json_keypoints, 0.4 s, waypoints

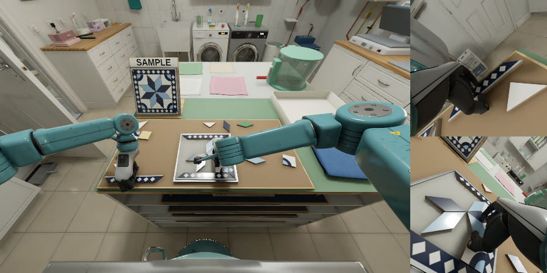R 454 -47 26, -1 3 -100, 100 -3 -1, 17, tips 17 25 107, 17 69 107, 6 45 63. L 364 269 12, 0 0 -100, 100 2 0, 12, tips 17 -28 107, 17 -65 108, 7 -44 75. Base. Head 0 49. Camera 146 0 511, 66 0 -75, 0 -100 0
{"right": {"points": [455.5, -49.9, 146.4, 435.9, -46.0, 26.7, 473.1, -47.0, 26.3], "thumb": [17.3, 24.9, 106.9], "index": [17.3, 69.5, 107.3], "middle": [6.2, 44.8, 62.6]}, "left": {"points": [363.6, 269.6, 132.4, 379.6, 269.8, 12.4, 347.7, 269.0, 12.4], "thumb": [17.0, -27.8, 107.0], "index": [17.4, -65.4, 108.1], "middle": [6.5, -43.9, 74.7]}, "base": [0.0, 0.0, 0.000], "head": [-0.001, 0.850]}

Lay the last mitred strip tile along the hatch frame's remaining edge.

{"right": {"points": [455.4, -49.8, 146.5, 432.8, -45.9, 26.8, 476.0, -47.0, 26.4], "thumb": [16.3, 20.5, 106.8], "index": [16.4, 73.9, 107.3], "middle": [6.2, 43.8, 68.6]}, "left": {"points": [363.6, 269.6, 131.4, 373.6, 269.6, 11.4, 353.6, 269.1, 11.4], "thumb": [17.9, -35.3, 102.8], "index": [19.3, -57.6, 102.7], "middle": [6.5, -43.9, 71.6]}, "head": [-0.004, 0.850]}
